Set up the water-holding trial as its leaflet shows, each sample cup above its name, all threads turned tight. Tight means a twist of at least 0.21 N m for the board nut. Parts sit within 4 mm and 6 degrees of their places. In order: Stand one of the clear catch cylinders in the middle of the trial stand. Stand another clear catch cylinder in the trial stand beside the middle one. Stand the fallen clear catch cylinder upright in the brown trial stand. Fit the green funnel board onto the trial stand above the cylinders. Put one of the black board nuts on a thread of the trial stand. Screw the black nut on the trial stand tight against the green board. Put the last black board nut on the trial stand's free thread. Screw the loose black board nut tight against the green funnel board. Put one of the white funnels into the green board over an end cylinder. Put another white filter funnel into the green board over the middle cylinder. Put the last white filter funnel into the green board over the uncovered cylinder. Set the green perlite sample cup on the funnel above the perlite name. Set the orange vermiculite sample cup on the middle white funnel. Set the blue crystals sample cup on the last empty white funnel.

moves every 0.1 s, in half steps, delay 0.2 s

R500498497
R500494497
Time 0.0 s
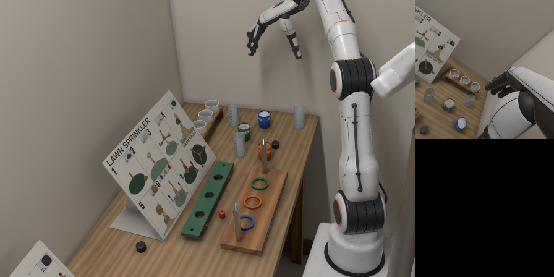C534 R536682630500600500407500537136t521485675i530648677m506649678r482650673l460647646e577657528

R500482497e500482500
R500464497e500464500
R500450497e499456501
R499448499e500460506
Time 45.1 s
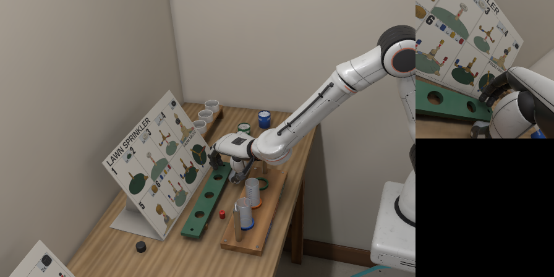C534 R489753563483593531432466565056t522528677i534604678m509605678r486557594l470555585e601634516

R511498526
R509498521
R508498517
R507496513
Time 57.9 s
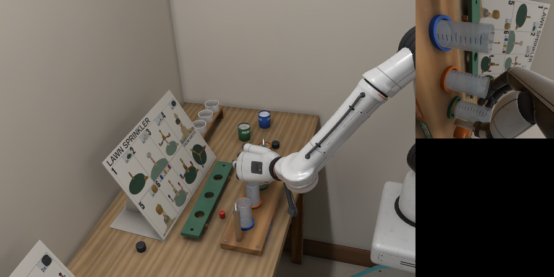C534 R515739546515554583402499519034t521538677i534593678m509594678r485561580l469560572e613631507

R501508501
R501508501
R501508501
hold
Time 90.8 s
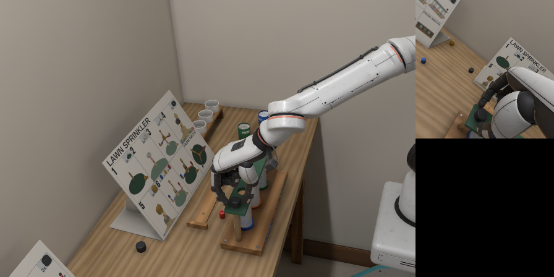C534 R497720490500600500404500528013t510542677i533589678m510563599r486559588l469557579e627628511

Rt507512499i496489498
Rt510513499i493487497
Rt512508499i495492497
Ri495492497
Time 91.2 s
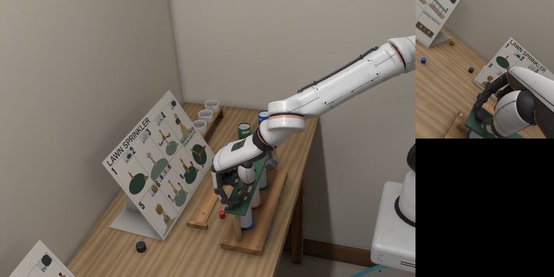C534 R497720490500600500404500528000t504551676i538579678m510563599r486559588l469557579e627628511

Rt512508498i494493496
Rt512509498i493492496
Rt513509497i493492496
Rt514510496i494491496
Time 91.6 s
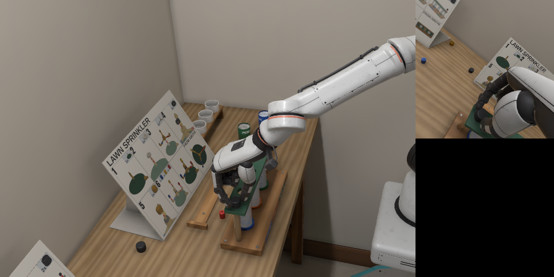C534 R497720490500600500404500528003t508548677i535582678m510563599r486559588l469557579e627628511

Rt513512496i494489496
Rt512513496i495488496
Ri497487496
Rt503499500i498501500
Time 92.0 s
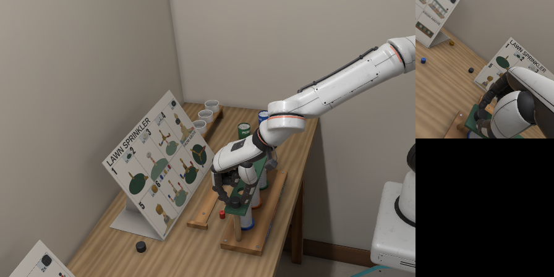C534 R497720490500600500404500528009t519544677i524587678m510563599r486559588l469557579e627628511

Rt501496500i499504500
Rt500496499i500504499
Rt495497499i504502499
Rt488501500i511499500
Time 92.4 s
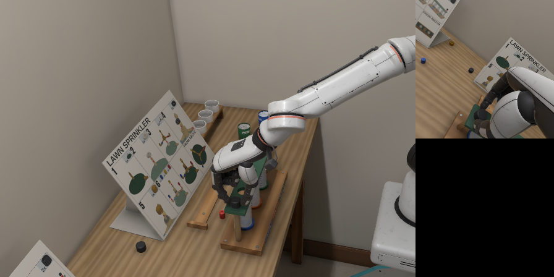C534 R497720490500600500404500528014t521542676i522590678m510563599r486559588l469557579e627628511

Rt483506500i515494500
Rt486509500i514492500
Rt494509500i506492500
Rt504511499i498490498
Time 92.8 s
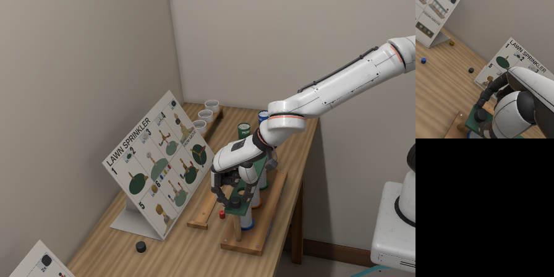C534 R497720490500600500404500528008t504545676i539586678m510563599r486559588l469557579e627628511

Rt509513499i493487497
Rt512509499
Ri495492497
Rt512508499i495492497
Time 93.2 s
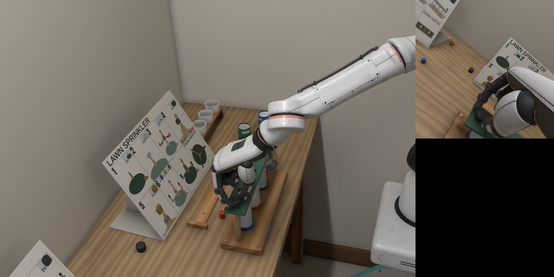C534 R497720490500600500404500528000t504551676i538579678m510563599r486559588l469557579e627628511

Rt512508498i494492496
Rt513509497i493492496
Rt514510497i493491496
Rt513511496i493490496
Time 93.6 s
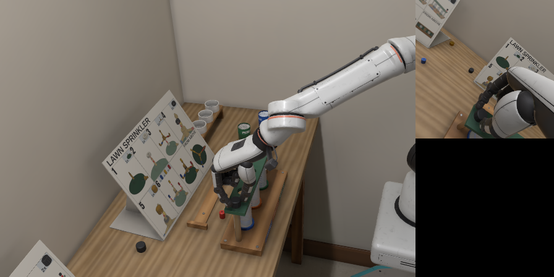C534 R497720490500600500404500528005t510547677i533583678m510563599r486559588l469557579e627628511

Rt512513496i494489496
Rt510514496i496488496
Rt504500499i497501499
Rt502497499i499502499
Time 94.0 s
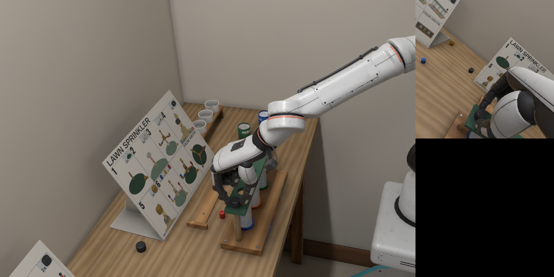C534 R497720490500600500404500528010t520544677i523587678m510563599r486559588l469557579e627628511

Rt500495500i499504500
R501498501t498497500i502503500
Rt491500500i508500500
Rt484504500i514496500
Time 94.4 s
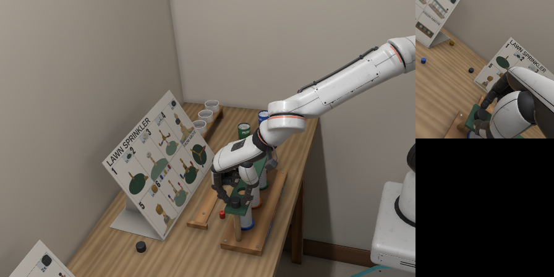C534 R497720490500600500404500528016t521540676i523591678m510563599r486559588l469557579e627628511

Rt483508500i515492500
Rt490509500i509492500
Rt500510500i501491499
Rt508512499i495488497
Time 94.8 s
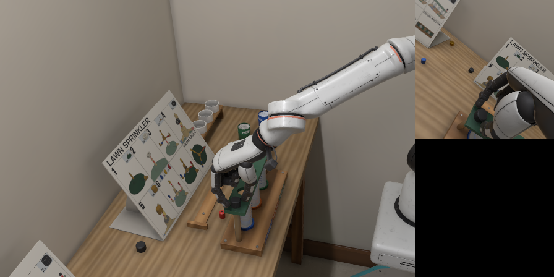C534 R497720490500600500404500528007t503545676i539585678m510563599r486559588l469557579e627628510

Rt511513498i494487496
Rt512508499i495492497
hold
Rt512507499i494493497
